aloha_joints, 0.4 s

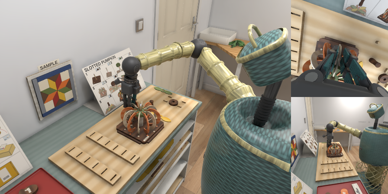R joints 110 33 87 112 -76 -90 -102, 646 -13 135, 7 0 -100, 0 -100 0, 16. Torso joints 462. Camera 37 721 803, 48 -69 -54, -82 -58 2
[1.916, 0.580, 1.522, 1.950, -1.319, -1.579, -1.774, 0.15, 0.462]

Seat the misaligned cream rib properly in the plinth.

[1.916, 0.579, 1.521, 1.949, -1.319, -1.579, -1.774, 0.00, 0.462]
